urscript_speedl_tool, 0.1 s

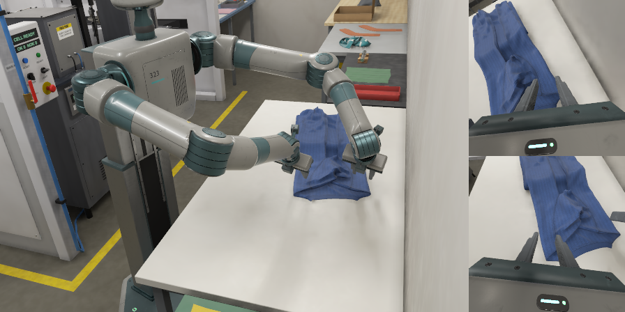R 169 792 1278, 24 75 62, 86 13 -49, 45. L 388 791 1246, 19 76 62, 86 16 -48, 45. Base. Camera 1687, -4 49 87, 100 7 0

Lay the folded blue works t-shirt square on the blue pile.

speedl(in_tool([-0.028, 0.026, 0.018, 0.21, 0.05, -0.42]), a=5) # right
rq_move(165) # right
speedl(in_tool([-0.022, 0.002, 0.027, 0.16, 0.09, -0.45]), a=5) # left
rq_move(165) # left
set_base([0.000, 0.000, 0.00])
